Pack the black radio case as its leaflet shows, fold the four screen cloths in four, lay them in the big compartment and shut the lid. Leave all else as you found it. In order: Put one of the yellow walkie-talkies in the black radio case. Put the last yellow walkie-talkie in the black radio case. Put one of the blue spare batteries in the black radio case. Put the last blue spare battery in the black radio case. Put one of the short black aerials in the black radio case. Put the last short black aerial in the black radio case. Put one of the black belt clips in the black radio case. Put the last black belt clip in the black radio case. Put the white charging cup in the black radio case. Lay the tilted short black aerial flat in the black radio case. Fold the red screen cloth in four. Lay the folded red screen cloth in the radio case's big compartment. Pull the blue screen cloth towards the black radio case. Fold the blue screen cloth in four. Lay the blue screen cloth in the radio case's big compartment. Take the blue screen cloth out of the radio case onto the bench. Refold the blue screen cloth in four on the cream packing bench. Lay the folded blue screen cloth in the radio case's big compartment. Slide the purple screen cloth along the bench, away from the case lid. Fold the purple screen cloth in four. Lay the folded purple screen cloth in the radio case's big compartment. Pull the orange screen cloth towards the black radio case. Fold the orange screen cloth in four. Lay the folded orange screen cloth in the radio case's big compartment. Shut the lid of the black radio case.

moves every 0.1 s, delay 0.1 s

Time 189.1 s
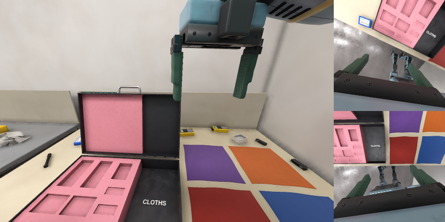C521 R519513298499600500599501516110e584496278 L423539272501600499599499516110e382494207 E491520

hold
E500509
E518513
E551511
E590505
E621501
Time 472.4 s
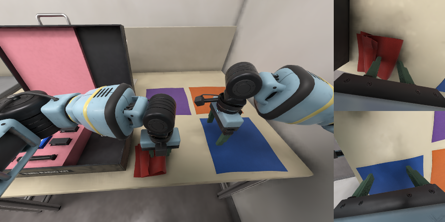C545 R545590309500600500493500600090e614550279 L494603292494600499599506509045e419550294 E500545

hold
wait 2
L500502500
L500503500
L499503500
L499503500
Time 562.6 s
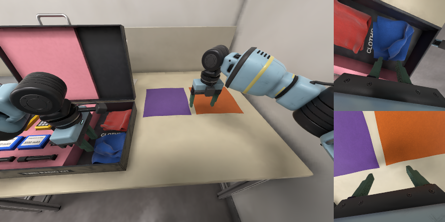C545 R541589347500600500600500507090e593545291 L435592296500600500512500401037e367547259 E500545

L500519500500503500500e500504499
L500518500
L500513500
L500507500
hold
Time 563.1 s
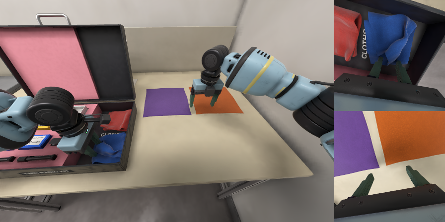C545 R541589347501600500600499507090e593545291 L435601296500600500507500400037e367549258 E500545

hold
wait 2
L500500500500500500497
hold
L500500500500500500497
hold
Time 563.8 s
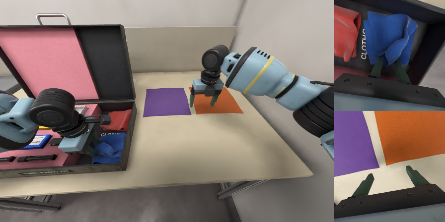C545 R541589347501600500600499507090e593545291 L434601296500600500507500400031e367549258 E500545

L500500500500500500497
hold
L500500500500500500497
hold
L500500500500500500497
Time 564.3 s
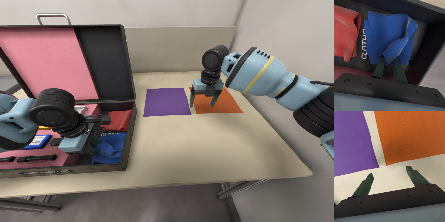C545 R541589347501600500600499507090e593545291 L434601296500600500507500400025e367549258 E500545

hold
L500500500500500500497
hold
L500500500500500500497
hold
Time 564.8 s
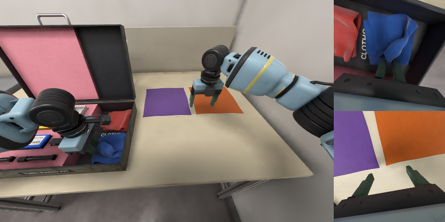C545 R541589347501600500600499507090e593545291 L434601296500600500507500400016e367549258 E500545

L500500500500500500497
hold
L500500500500500500497
hold
hold
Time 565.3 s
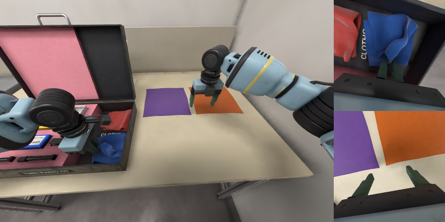C545 R541589347501600500600499507090e593545291 L434601296500600500507500400012e367549258 E500545

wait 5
L500498499
L499496498
L499493497
L499492496
L498492496
L498492495
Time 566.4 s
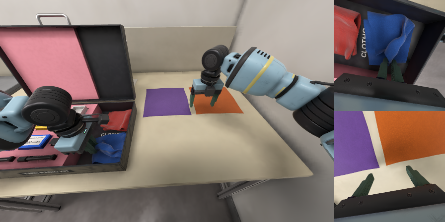C545 R541589347500600500600500507090e593545291 L434598295500600500507500400012e366548257 E500545

L498493494
L498495492
L498496491
L498497490
L498498491
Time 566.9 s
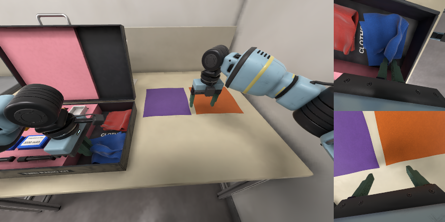C545 R541589347500600500600500507090e593545291 L433595291500600500507500400012e365546254 E500545

L498498492
L498499494
L499499496
hold
hold
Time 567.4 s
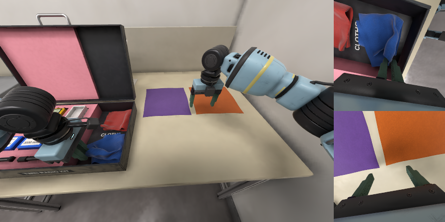C545 R541589347500600500600500507090e593545291 L432594287500600500507500400012e364546252 E500545

L500500500
hold
L500499500
L501495502
L502489504500501500500
L503484506
L504480508
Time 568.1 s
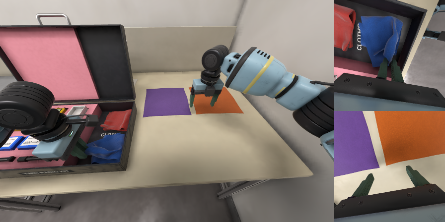C545 R541589347501600500600499507090e593545291 L433590289500600500506500400012e364545254 E500545

L505477509
L505476509e507488511
L505475510
L505475510
L506476509
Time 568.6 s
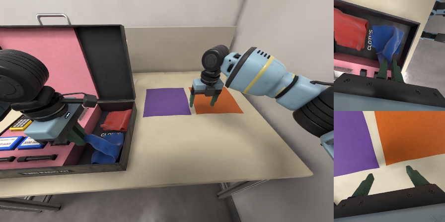C545 R541589347501600500600499507090e593545291 L436577294500600500506500400012e368539260 E500545

L507477509
L510478509
Re500500500 L512478508e512483512
L514479507e512477510
L515479507e514475510
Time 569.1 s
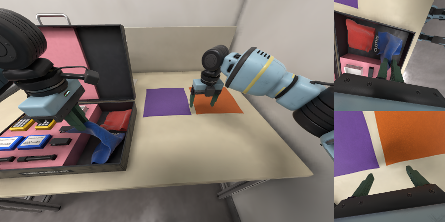C545 R541589347501600500600499507090e593545291 L441564299500600500506500400012e374531267 E500545

L516479507e514476509
L515479508e514480509
L515480508e515482509
L517480507e515479507
L519483506e517481508
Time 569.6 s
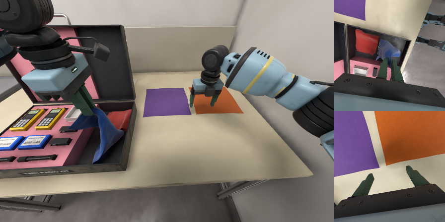C545 R541590347501600500600499507090e593545291 L450553303500600500506500400012e383520272 E500545

L520486506
L522489506
L524490505
L525490505
L525491505
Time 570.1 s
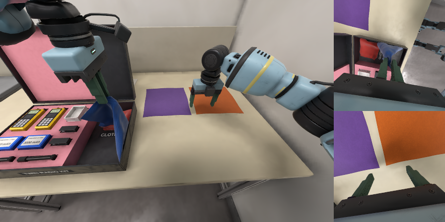C545 R541589347501600500600499507090e593545291 L462547306499600500506500400012e394514278 E500545

L525491505500500499500
L525491505e522490508
L524491504e523489507
L525492504e524491507
L526494504
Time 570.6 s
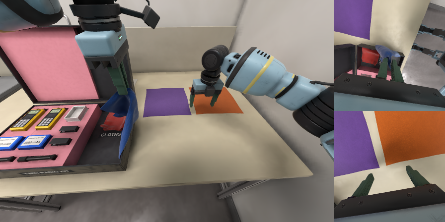C545 R541589347501600500600499507090e593545291 L476542308500600500506500400012e406509283 E500545

L526495503
L526496502
L526497502
L527498502
L527499502e526495504
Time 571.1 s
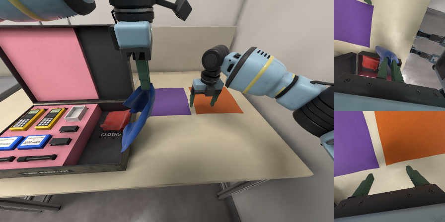C545 R541589347501600500600499507090e593545291 L490540310500600500506500400012e420507286 E500545

L525499502e523495502
L521499501e521496502
L516500501e516497501
L512500501e512499501
L506500500
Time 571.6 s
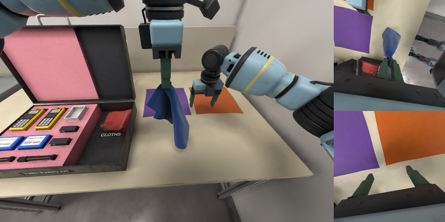C545 R541589347501600500600499507090e593545291 L500540311500600500507500400012e430505287 E500545

hold
hold
hold
hold
hold
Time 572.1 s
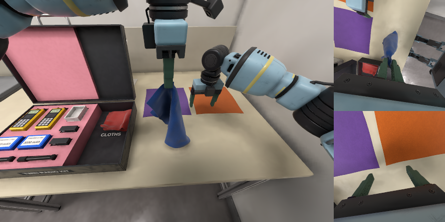C545 R541589347500600500600499507090e593545291 L501540310500600500507500400012e430505287 E500545

hold
hold
hold
hold
hold
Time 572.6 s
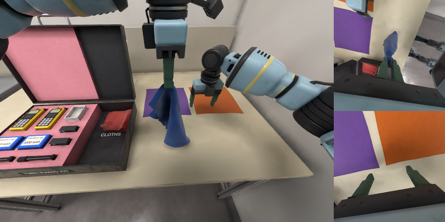C545 R541589347501600500600499507090e593545291 L501540310500600500507500400012e430505287 E500545

hold
hold
hold
hold
hold
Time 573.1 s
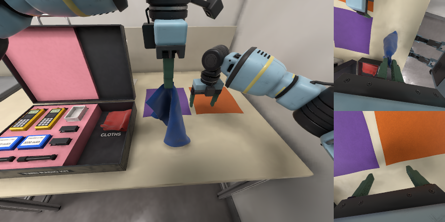C545 R541589347500600500600499507090e593545291 L501540310500600500507500400012e430505287 E500545

hold
hold
hold
hold
hold
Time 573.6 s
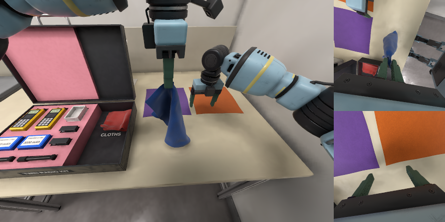C545 R541589347501600500600499507090e593545291 L501540310500600500507500400012e430505287 E500545

hold
hold
hold
hold
hold
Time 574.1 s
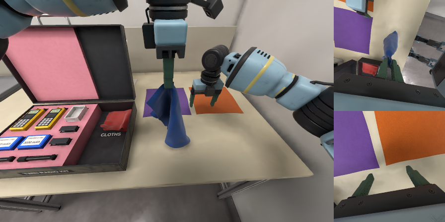C545 R541589347501600500600499507090e593545291 L501540310500600500507500400012e430505287 E500545

hold
hold
hold
hold
hold
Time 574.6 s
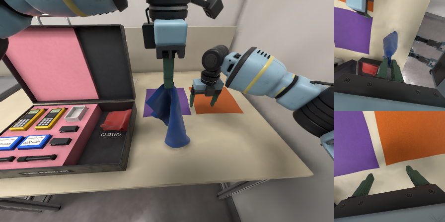C545 R541589347501600500600499507090e593545291 L501540310500600500507500400012e430505287 E500545

hold
hold
hold
hold
hold
hold
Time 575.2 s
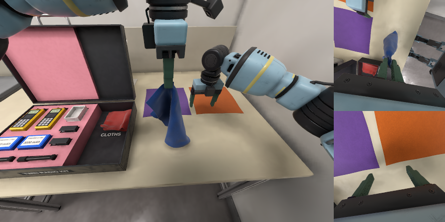C545 R541589347501600500600499507090e593545291 L501540310500600500507500400012e430505287 E500545

hold
hold
R499498499500499501500 L499498501499497500500
R499495497501497502497 L498496502499492500500
R498493495502495503500 L497495502500488500500
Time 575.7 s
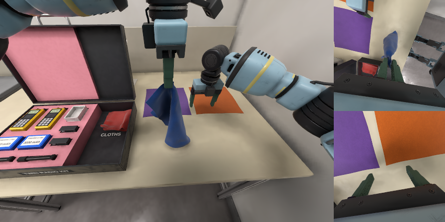C545 R541589347500600500600500508088e594545291 L501539311500600500510500400012e430505287 E500545

R497491494503494504500 L496494502500485499500
R497490493503494504500 L495493502500483499500
R497490493503494504495 L495493503500482499500
R497490493503494504500 L495493503500482499500e496492495
R497490493503493504500 L495493503500482499500
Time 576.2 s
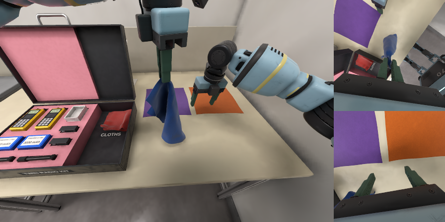C545 R539584344492600505598507519082e600545288 L498536312502600500539499408012e428502285 E500545

R496489493503493504500 L495492503500482500500
R497490493503494504496 L495493504500482500500
R497490493502494504500 L495493503500482499500
R497490493502493505500 L494493503500482499500
R496490493503493505500 L494494503500482499500
